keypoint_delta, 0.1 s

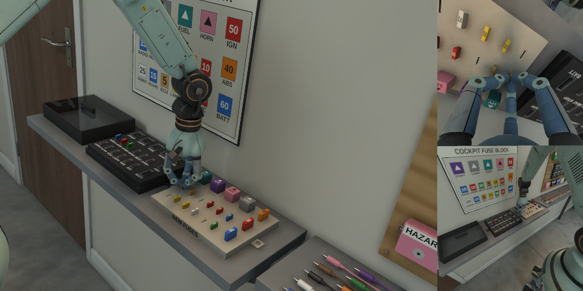R -31 517 828, 0 100 0, -70 0 71, 0, tips 0 -10 145, 6 5 144, -4 5 144. Base. Camera 552, 5 44 90, 99 -11 0

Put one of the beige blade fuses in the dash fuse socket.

R499487501526501473472501527t500527481i470481471m530479469 B500500500
